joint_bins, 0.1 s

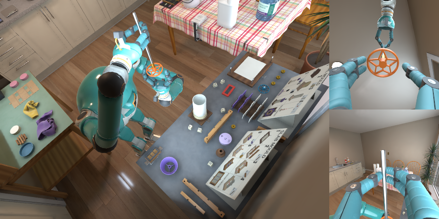R joints 138 49 -31 61 139 -67 70, 406 26 790, -15 99 1, 99 15 1, 2, tips 0 -10 145, 12 9 146, -12 9 146. L joints 76 26 -37 114 65 55 -89, 407 37 564, 0 0 100, 100 9 0, 81, tips 0 50 146, 12 -48 147, -12 -48 147. Torso joints 404. Base. Camera 776 -408 1173, -35 39 -85, 90 40 -18

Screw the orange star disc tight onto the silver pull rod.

128 128 128 128 128 128 128 0 128 128 128 128 128 128 128 128 128 131 132 124 128 132 132 168 163 128 128 128 128 128 128 128 128 128 128 128 128 128
